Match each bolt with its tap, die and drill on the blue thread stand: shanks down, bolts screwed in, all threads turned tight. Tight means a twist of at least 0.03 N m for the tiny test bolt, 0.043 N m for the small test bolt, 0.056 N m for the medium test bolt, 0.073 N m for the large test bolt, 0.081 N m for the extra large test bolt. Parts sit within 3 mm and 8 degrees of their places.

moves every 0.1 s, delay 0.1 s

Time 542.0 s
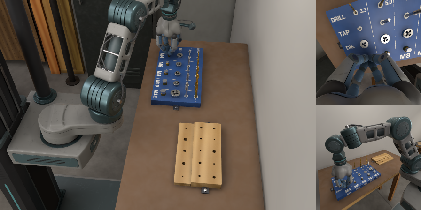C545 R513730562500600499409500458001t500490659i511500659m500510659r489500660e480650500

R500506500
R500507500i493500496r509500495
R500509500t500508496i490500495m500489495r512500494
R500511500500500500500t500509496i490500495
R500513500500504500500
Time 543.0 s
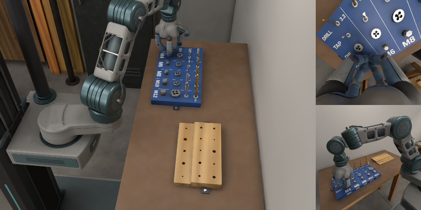C545 R513732562501600501400500509000t500491659i510500658m500511659r490500659e480650501

R500512500499558501500
R500512500499558501500
R500512500499558501500
R500512500499558501500
R500512500499558501500
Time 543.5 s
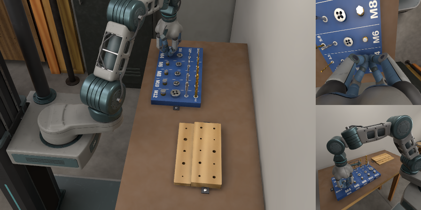C545 R513732562500600501458500591000t500491659i510500658m500510659r490500659e479649501

R500512500499558501500
R500512500499558501500
R500512501499558500500
R500511501500558500500
R500511501500558501500
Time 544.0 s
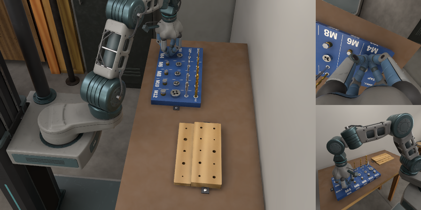C545 R513732562500600500558500581001t500491659i511500658m500511659r491500659e479647502

R501511501500558501500
R501511501499558501500
R501511501499558501500
R501511501500558500500e501502503
R501511501500558500500
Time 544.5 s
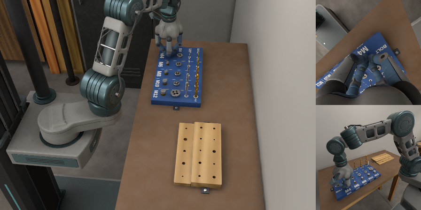C545 R513732562500600500600500501002t500490659i511500659m500511659r491500659e478646503

R501511500500558500500
R501511501499559501500
R501511500499559501500
R502511500499558501500
R501510499500558500500
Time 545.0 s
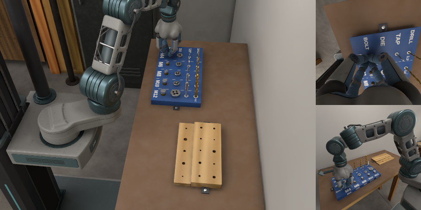C545 R513732562500600500542500409002t500490659i511500658m500512660r490500659e476645504

R501511499499555500500
R501511499499535501500
R501511499499514501500
hold
hold
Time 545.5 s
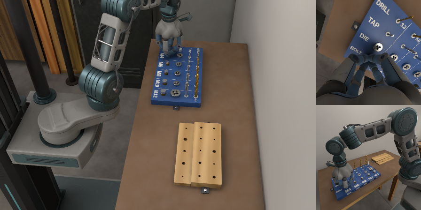C545 R513732563500600500471500404002t500491659i511500658m500512660r490500659e475644506

R501501499t500507497i492500496m500489495r509500496
R501494499t500502499i497500499m500496499r503500499
R501493499t500499500i501500500m500501500r499500500
Rt500496500i505500501m500504500r496500500
R500499500t500489499i511500500m500509499r490500499
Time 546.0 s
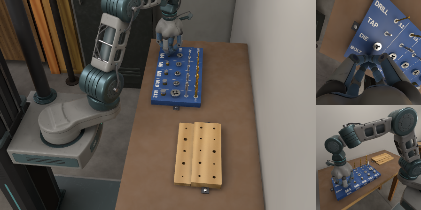C545 R513730562500600500471500404002t500490659i510500658m500512660r490500659e475644505

Rt500492498i507500499m500506498r492500499
Rt500495499i504500499r495500499
Rt500500499m500500498
R500496500t500491499i509500499m500509499r490500499
R500488499500499500500t500479500i521500500m500521500r479500500
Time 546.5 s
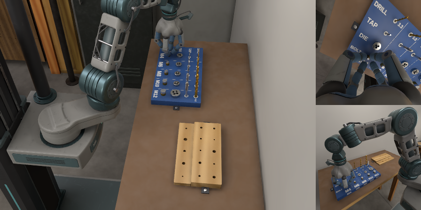C545 R513730562500600500471500404018t500481658i518500658m500519658r482500658e475644505

R498477495500495500500
R495467487500489500500t500488500m500513500r487500500
R492463480500485500500
R491465477500483500500
R491469477500482500500
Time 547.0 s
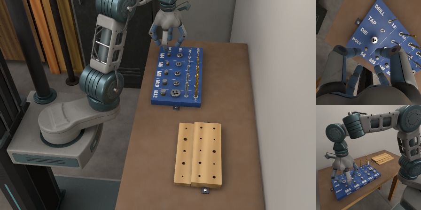C545 R512719559500600500481500402058t500461658i538500658m500538658r462500658e471640499

R492472478500482500500
R492473478499482500500
R492474478499482501500
R491473478500482501500
R491472475500482500500
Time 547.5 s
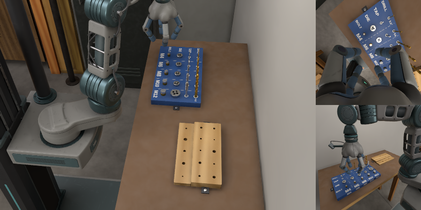C545 R507702546500600500517500402060t500460658i539500658m500539658r461500658e466636486

R490473473499484500500
R489476472499485500500
R491484476499489500500
R494496483499493501500
R497503492
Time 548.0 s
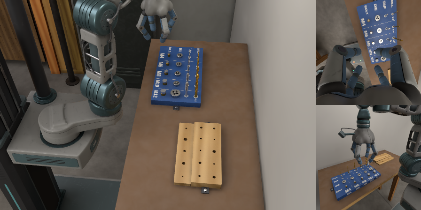C545 R502689532501600501544500410060t500460658i539500658m500539658r461500658e460634474

hold
R500500499500500500500
R500500500
hold
hold
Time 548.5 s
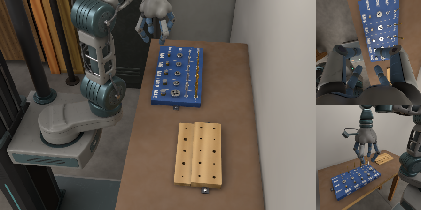C545 R501689530500600500547500412060t500460658i539500658m500539658r461500658e459634472

hold
hold
hold
hold
hold
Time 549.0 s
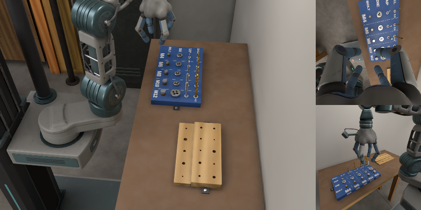C545 R501689530500600500547500412060t500460658i539500658m500539658r461500658e460634472

hold
hold
hold
hold
hold
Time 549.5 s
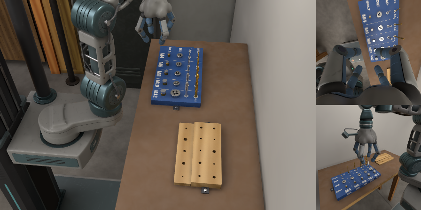C545 R501689530500600500547500412060t500460658i539500658m500539658r461500658e460634472

done
